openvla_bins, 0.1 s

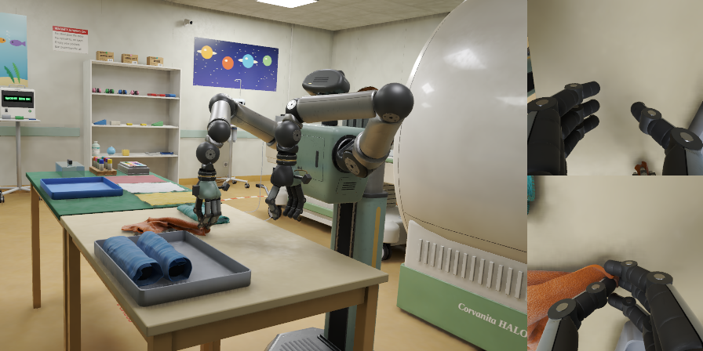R -192 158 1529, -5 99 14, 77 13 -62, 0, tips 0 -8 144, 23 -3 143, 0 10 149, -23 -4 144. L 59 112 1366, -5 99 15, -79 6 -61, 36, tips 0 28 145, 23 -26 146, 0 -26 146, -23 -26 146. Base. Camera 1233, 5 -99 -15

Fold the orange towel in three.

121 128 128 128 129 128 0 128 128 128 128 128 128 128 128 128 128 128 128 128 128 128 128 128 128 75 128 128 128 128 128 128 128 128 128 128 128 128 122 129 129
